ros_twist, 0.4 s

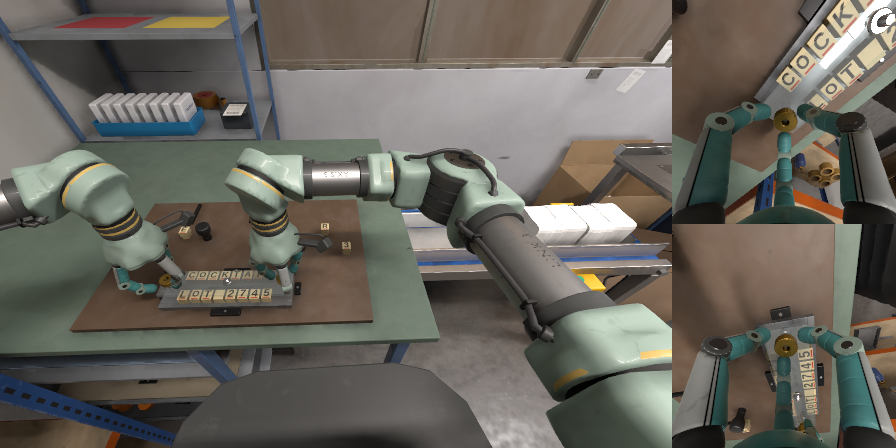R 424 86 968, 0 0 -100, -73 68 0, 37, tips 0 -26 147, 23 13 147, -23 13 147. L 430 326 967, 0 0 -100, -38 -92 0, 35, tips 0 26 146, 22 -13 146, -23 -13 146. Base. Head -3 45. Camera 108 -2 1430, 70 -4 -71, -6 -100 0

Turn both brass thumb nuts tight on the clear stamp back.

right_twist: {linear: {x: 0.000, y: 0.000, z: 0.000}, angular: {x: 0.00, y: 0.00, z: 0.00}}
right_gripper: {position: 0.036}
right_thumb: {thumb_x: 0.000, thumb_y: 0.000, thumb_z: 0.000}
right_index: {index_x: 0.000, index_y: 0.000, index_z: 0.000}
right_middle: {middle_x: 0.000, middle_y: 0.000, middle_z: 0.000}
left_twist: {linear: {x: 0.000, y: -0.004, z: 0.003}, angular: {x: 0.00, y: 0.00, z: 0.00}}
left_gripper: {position: 0.035}
left_thumb: {thumb_x: 0.000, thumb_y: 0.000, thumb_z: 0.000}
left_index: {index_x: 0.003, index_y: 0.000, index_z: 0.000}
left_middle: {middle_x: 0.000, middle_y: 0.000, middle_z: 0.000}
cmd_vel: {linear: {x: 0.000, y: 0.000}, angular: {z: 0.000}}
head: {pan: 0.00, tilt: 0.00}
